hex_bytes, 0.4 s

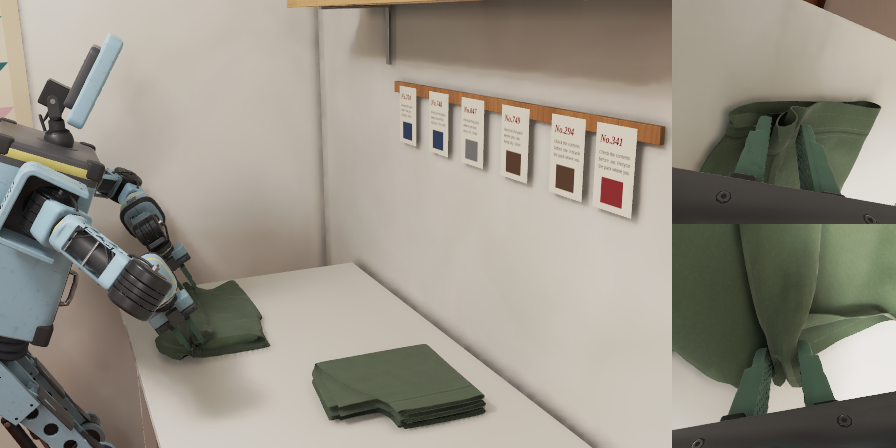R -371 772 1773, 44 88 16, 82 -47 34, 25. L -462 773 2186, 44 88 17, 83 -47 31, 24. Base. Camera 1589, -1 26 96, 100 3 0

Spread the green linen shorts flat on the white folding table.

800800800800800800C6D800800800800800800C725A3800800
